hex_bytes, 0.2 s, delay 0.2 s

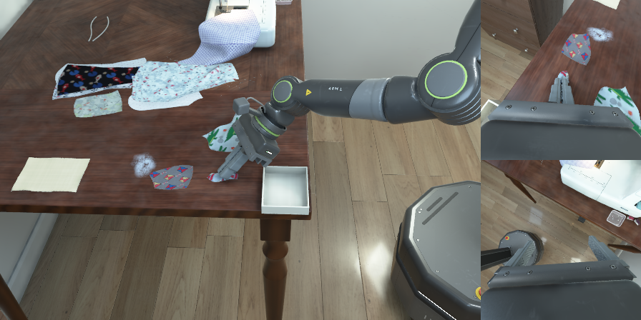R 305 470 1343, -33 90 -28, -52 7 85, 110. L -59 698 698, -66 72 -22, -32 0 95, 2. Camera 1464, -3 69 72, 100 4 0

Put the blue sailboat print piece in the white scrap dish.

7FD7FE7FC8008008000008777966AA8267FE7D7FCC
